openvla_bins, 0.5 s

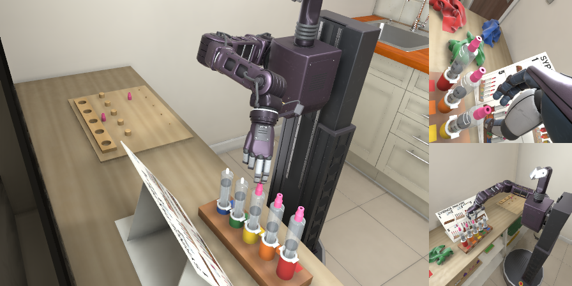R 107 71 824, -7 83 55, -16 53 -83, 28, tips 12 20 104, 20 60 105, 5 60 105, -8 34 51, -18 34 47. Base. Camera 765, 6 -82 -56

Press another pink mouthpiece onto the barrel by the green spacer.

75 95 177 123 180 164 88 128 128 128 128 128 128 128 128 128 128 128 130 128 128 129 128 128 128
